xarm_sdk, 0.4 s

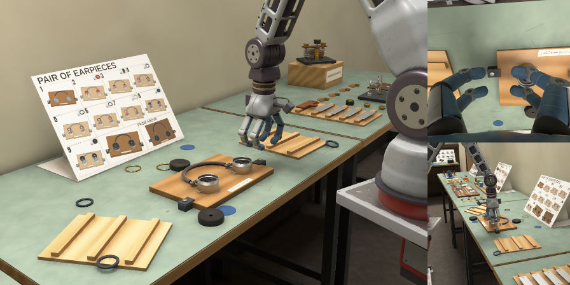R 311 -457 891, 1 -3 -100, 95 30 0, 38, tips 19 -27 130, 18 27 130, -18 27 130, -18 -27 131. Camera 1047 502 1336, -49 -80 -34, -85 53 -2
arm.set_servo_cartesian([310.8, -456.9, 891.4, -179.9, 1.6, 107.6])
arm.set_gripper_position(258)
arm.move_thumb(18.5, -27.3, 130.0)
arm.move_index(18.4, 27.0, 130.5)
arm.move_middle(-18.4, 27.1, 130.4)
arm.move_ring(-18.4, -27.2, 130.6)

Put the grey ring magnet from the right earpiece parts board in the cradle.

arm.set_servo_cartesian([185.0, -467.8, 885.9, -179.7, 6.2, 104.0])
arm.set_gripper_position(257)
arm.move_thumb(18.5, -27.3, 131.0)
arm.move_index(18.4, 26.7, 130.4)
arm.move_middle(-18.4, 27.2, 130.4)
arm.move_ring(-18.4, -27.3, 130.5)
